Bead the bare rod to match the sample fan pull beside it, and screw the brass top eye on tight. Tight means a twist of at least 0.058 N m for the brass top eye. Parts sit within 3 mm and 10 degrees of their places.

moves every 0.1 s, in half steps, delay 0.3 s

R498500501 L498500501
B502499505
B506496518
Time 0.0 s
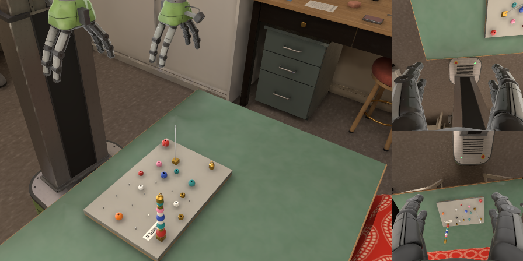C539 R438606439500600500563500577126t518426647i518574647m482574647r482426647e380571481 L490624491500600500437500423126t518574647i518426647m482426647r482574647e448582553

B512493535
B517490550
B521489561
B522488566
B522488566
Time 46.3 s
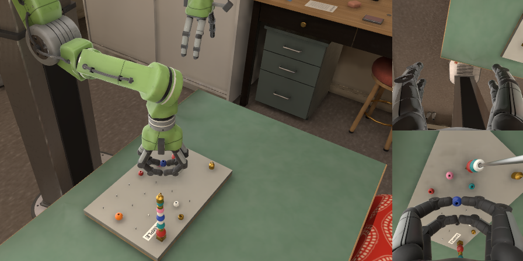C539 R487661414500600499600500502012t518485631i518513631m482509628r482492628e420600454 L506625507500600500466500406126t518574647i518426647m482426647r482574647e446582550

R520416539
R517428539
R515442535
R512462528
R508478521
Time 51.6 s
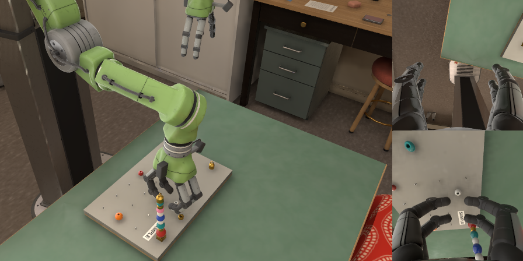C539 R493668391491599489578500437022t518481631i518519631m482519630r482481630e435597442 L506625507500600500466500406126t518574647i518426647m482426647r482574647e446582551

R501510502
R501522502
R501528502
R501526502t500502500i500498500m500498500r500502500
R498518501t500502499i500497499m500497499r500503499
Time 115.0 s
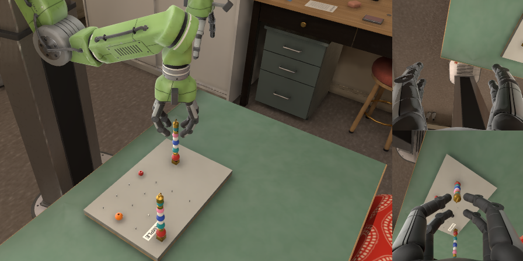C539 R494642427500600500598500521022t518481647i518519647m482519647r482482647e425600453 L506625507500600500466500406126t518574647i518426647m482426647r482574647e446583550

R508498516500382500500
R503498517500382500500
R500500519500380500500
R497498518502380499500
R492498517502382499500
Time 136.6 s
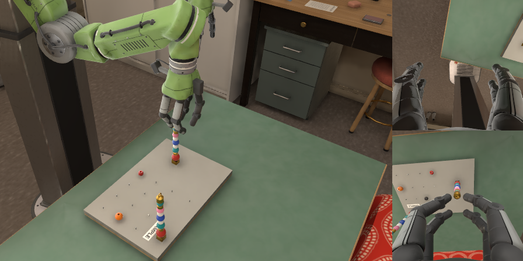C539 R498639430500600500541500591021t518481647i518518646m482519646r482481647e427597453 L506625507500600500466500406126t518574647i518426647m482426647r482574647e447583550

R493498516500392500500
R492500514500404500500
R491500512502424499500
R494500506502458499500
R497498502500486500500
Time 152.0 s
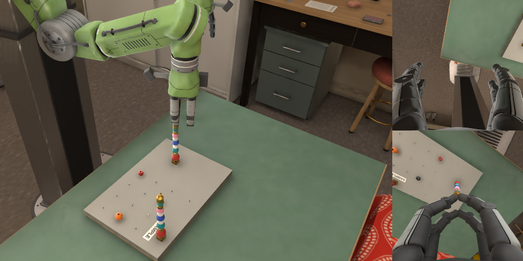C539 R498639431500600501505499600000t517493646i518508647m482505646r482495646e427597454 L506625507500600500466500406126t518574647i518426647m482426647r482574647e447583550

Ri498461472
Rt502520489i498469481m500471482r500529482
Rt501507497i499488495m500489495r500511495
Rt500499500i500501500m500501500r500499500
Rt500499500m500501500r500499500
R498500501t500498500i500502500m500501500r500499500
Rt500498499i500502499m500501499r500499499
Rt501494499i500506499m500506499r500494499
Rt501489500i500511499m500511500r500489500
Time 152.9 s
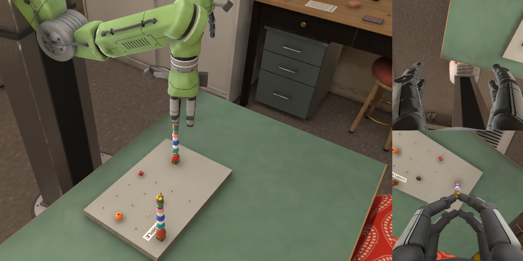C539 R498639431500600500505500600003t517491647i518509647m482507647r482493647e427597454 L506625507500600500466500406126t518574647i518426647m482426647r482574647e447583550

Rt501492501i500509500
Rt501496501i500505501
Ri500501500
hold
hold
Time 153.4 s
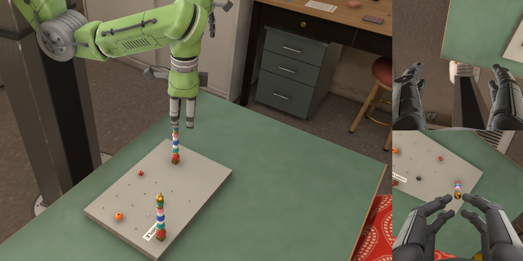C539 R498639431500600500505500600022t518481647i518519646m482517646r482483647e427597454 L506625507500600500466500406126t518574647i518426647m482426647r482574647e447583550

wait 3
R497498507500466500500
R498498513500432500500
R497498514500428500500
R496498509500442500500
R496500505500466500500
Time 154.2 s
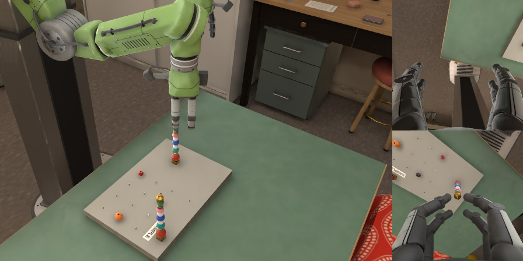C539 R498639432500600500481500598022t518481647i518519646m482518647r482482647e427597454 L506625507500600500466500406126t518574647i518426647m482426647r482574647e447583550

hold
hold
R498498501
hold
hold
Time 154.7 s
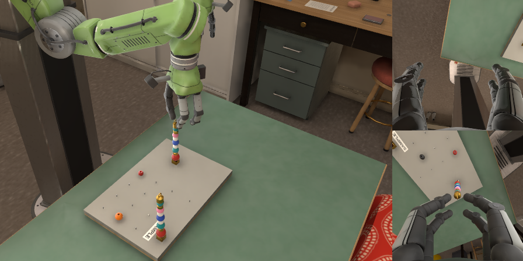C539 R498639433500600500455500589022t518481647i518519646m482518647r482482647e426596454 L506625507500600500466500406126t518574647i518426647m482426647r482574647e447583550

hold
Rt500502499i500499499m500498499r500502499
Rt500506498i500493498m500492498r500508498
Rt500506500i500496500m500495500r500505500
hold
Rt500503501i500498501m500498501r500503501
Rt500505500i500497501m500496500r500504500
Rt500505500i500496501m500495500r500505500
Rt500505500i500496500m500495500r500505500
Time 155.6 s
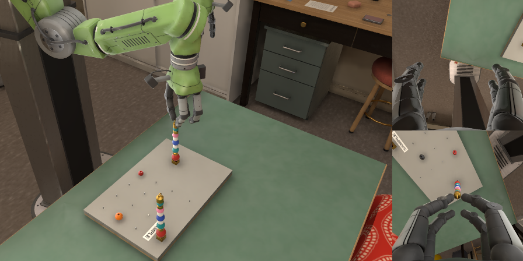C539 R498639433500600500455500589012t518487647i518515646m482513646r482487647e426596454 L506625507500600500466500406126t518574647i518426647m482426647r482574647e447583550

Rt500505500i500495500m500496500r500505500
Ri500494500m500495500r500505500
Rt500506497i500491496m500493496r500507496
Ri500491495m500492496r500508496
Rt500508497i500489495m500490496r500510496
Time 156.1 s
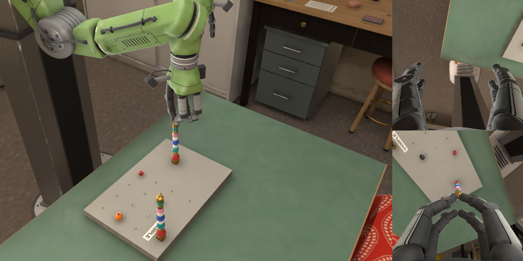C539 R498639433500600500455500589001t518493647i518510648m482507647r482493647e426596454 L506625507500600500466500406126t518574647i518426647m482426647r482574647e447583550

R498500501t500509497i500488495m500490496r500510496
Rt500509496i500486494m500488495r500512495
Rt500510495i500484493m500487494r500513494
Ri500483492m500486493r500514493
R500500500499506498500t500511495i500481492m500485493r500515493
R501500497499518498500i500480491m500484492r500516492
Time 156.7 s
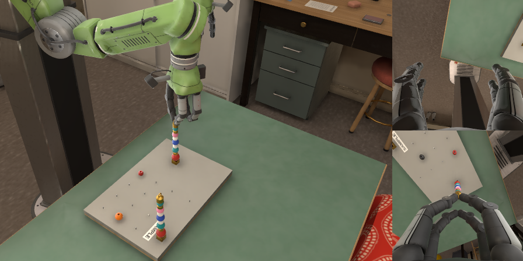C539 R497639434500600500455500589000t518494647i518510647m482506646r482495646e426596454 L506625507500600500466500406126t518574647i518426647m482426647r482574647e447583550

R500500496500528500500t500513494i500479490m500482491r500518491
R500500496500530500500t500514493i500478489m500481490r500519490
R500500496500530500500
R500500496499532498500t501515492i500476488m500479489r500521489
R500500496499532498500t501516492i500474487m500478488r500522488
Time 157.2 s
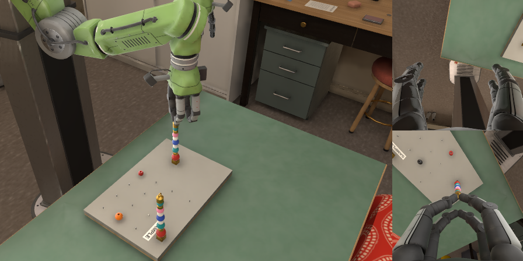C539 R498639433500600500471500596000t518494647i518510647m482506646r482495646e427596454 L506625507500600500466500406126t518574647i518426647m482426647r482574647e447583550

R500500496500530500500t501517491i500473486m500477487r500523487
R500498496500524500500t501518490i500472485m500476486r500524486
Ri500471484m500475485r500525485
Rt502519489i499470482m500474484r500526484
Rt502520488i499469481m500473483r500528483
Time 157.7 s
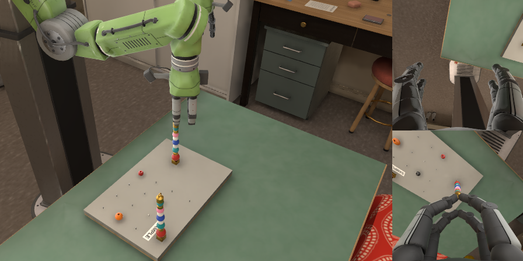C539 R498639432500600501497499600000t517495647i518510647m482505646r482495646e427597454 L506625507500600500466500406126t518574647i518426647m482426647r482574647e447583550

Rt502521488i499468480m500472482r500529482
Rt502522487i499467479m500471481r500530481
Ri499466478m500469480r500530480
R497500499497508499500t502523486i499465477r500531479
R498500497497522499500t502524485i499464476m500468478r500532478
R498498497500530500500t502525485i499463475m500467477r500533477
R497498495500534500500t502525484i499462474m500466476r500534476
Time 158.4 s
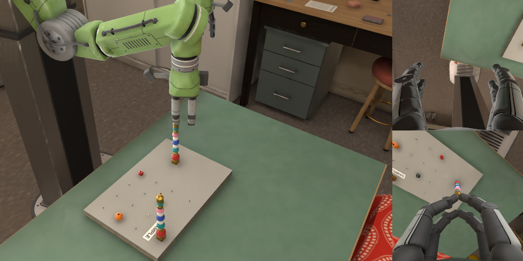C539 R498639431500600500500500600000t517495647i518510647m482505646r482495646e427597454 L506625507500600500466500406126t518574647i518426647m482426647r482574647e447583550

R498498497499526498500t502526484i499461473m500465476r500535475
R499498498499514498500t502527483i499460472m500464474r500536474
Ri498460472
Ri498460472
Ri498460472
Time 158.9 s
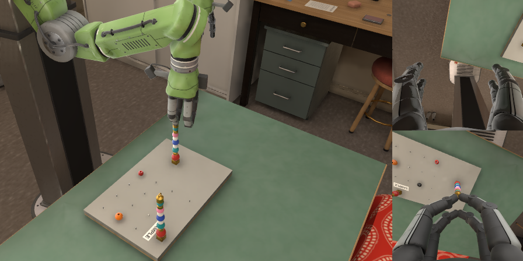C539 R498639430500600500522499597000t517495647i518510647m482505646r482495646e427598453 L506625507500600500466500406126t518574647i518426647m482426647r482574647e447583550

Ri498460472
Ri498460472
Rt501514492i499478488m500480489r500520489
Rt499500500i500499500m500499500r500501500
Rt500499500i500501500m500501500r500499500
Rt500498500i500502500m500501500r500499500
Rt501498499i500502499m500501499r500499499
Rt501498499i500502499m500502499r500498499
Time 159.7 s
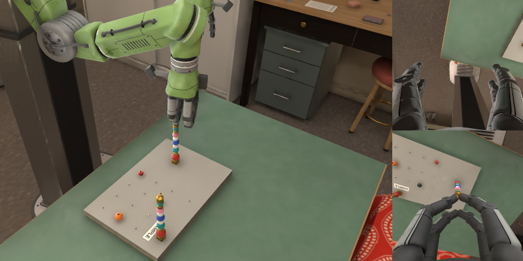C539 R498639430500600500523500597002t517493647i518511648m482507647r482494647e427598453 L506625507500600500466500406126t518574647i518426647m482426647r482574647e447583550

R498500501t501491500i500508500m500508500r500492500
Rt501488500i500509500m500510500r500489500
Rt501491500i500506500m500509501
Ri500501499
hold
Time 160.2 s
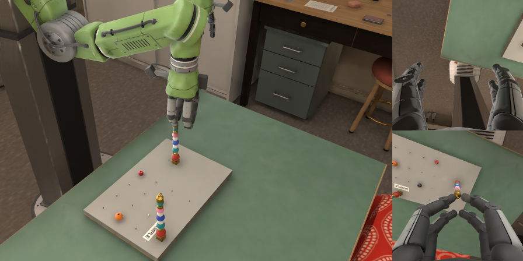C539 R498639430500600500523500597017t518485647i518517647m482513646r482487646e427598453 L506625507500600500466500406126t518574647i518426647m482426647r482574647e447583550

Rt500501500i500499500
Rm500501500
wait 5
R498484501t500494500i500506500m500506500r500494500
R494466501t500488500i500512500m500512500r500488500
R478452509t500483500i500516500m500517500r500483500
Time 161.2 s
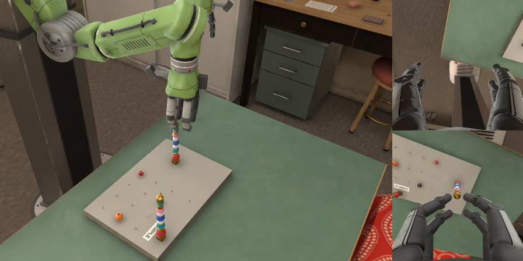C539 R498639430500600500523500597021t518482646i518519647m482519647r482482646e427598453 L506625507500600500466500406126t518574647i518426647m482426647r482574647e447583550

R454448517t500486500i500515500m500515500r500485500
R430450524t500491500
R415456529
R416466528
R426478525
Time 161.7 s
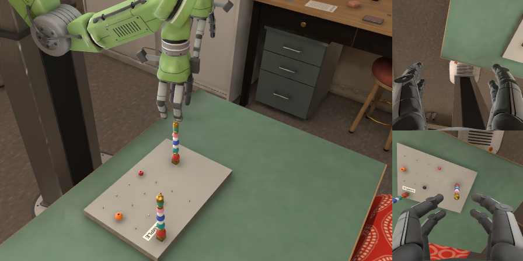C539 R489627433501600500523500597057t518463646i518536647m482536647r482464646e420593456 L506625507500600500466500406126t518574647i518426647m482426647r482574647e447583550

R447492517
R465504512
R481508507
R492506503
hold
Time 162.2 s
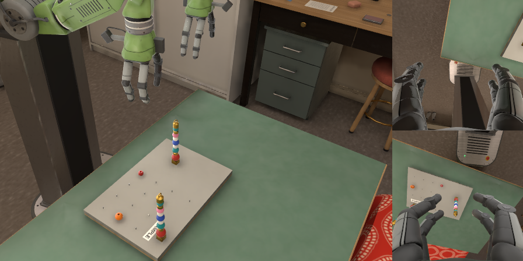C539 R473622439501600500523500597060t518462646i518538647m482538647r482463646e404589461 L506624507500600500467500406126t518574647i518426647m482426647r482574647e447583550

hold
hold
hold
hold
hold
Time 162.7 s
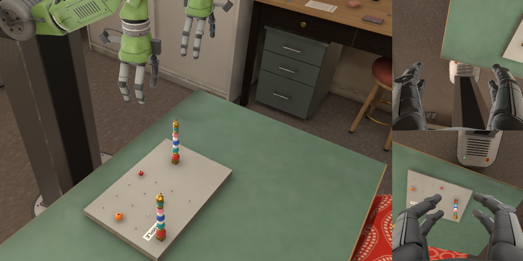C539 R472623439501600500523500597060t518462646i518538647m482538647r482463646e403589461 L506625507500600500466500406126t518574647i518426647m482426647r482574647e447583550

hold
hold
hold
hold
hold
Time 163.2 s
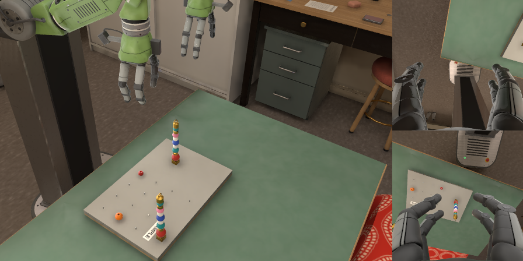C539 R472623439500600500523500597060t518462646i518538647m482538647r482463646e403589461 L506625507500600500466500406126t518574647i518426647m482426647r482574647e447583550

done
